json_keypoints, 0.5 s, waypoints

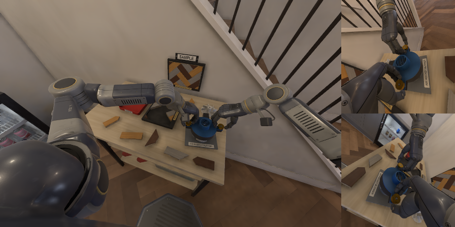R 502 -87 114, 1 0 -100, 1 100 0, 31, tips 15 23 125, 24 70 126, 6 69 125, -10 41 61, -22 40 55. L 466 65 114, 0 1 -100, -71 70 0, 30, tips 15 -24 124, 24 -69 125, 6 -69 126, -10 -41 60, -21 -40 55. Base. Head 20 47. Camera 108 27 556, 64 23 -73, 34 -94 0
{"right": {"points": [500.8, -87.7, 234.1, 501.4, -113.0, 114.0, 501.8, -61.6, 114.2], "thumb": [15.2, 23.3, 124.6], "index": [24.2, 70.0, 125.7], "middle": [6.2, 69.4, 125.0], "ring": [-9.8, 41.2, 60.6], "little": [-21.6, 40.2, 54.8]}, "left": {"points": [465.8, 64.7, 234.2, 448.2, 83.0, 114.3, 483.9, 47.6, 114.1], "thumb": [15.3, -23.9, 124.1], "index": [23.7, -69.1, 125.3], "middle": [5.8, -69.3, 125.8], "ring": [-9.6, -41.3, 60.2], "little": [-21.4, -39.6, 55.0]}, "base": [0.0, 0.0, 0.000], "head": [0.352, 0.820]}

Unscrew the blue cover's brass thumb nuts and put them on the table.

{"right": {"points": [500.3, -88.6, 234.9, 482.5, -106.0, 114.7, 518.9, -69.7, 115.0], "thumb": [14.8, 23.4, 124.6], "index": [24.2, 70.2, 125.7], "middle": [6.2, 68.9, 125.0], "ring": [-9.8, 40.8, 64.6], "little": [-21.2, 39.5, 58.9]}, "left": {"points": [466.6, 64.6, 235.2, 467.3, 90.3, 115.3, 467.9, 39.5, 115.1], "thumb": [14.9, -23.8, 124.3], "index": [23.7, -69.5, 125.3], "middle": [5.8, -69.4, 125.8], "ring": [-9.6, -39.3, 65.6], "little": [-21.7, -39.5, 58.6]}, "head": [0.350, 0.821]}
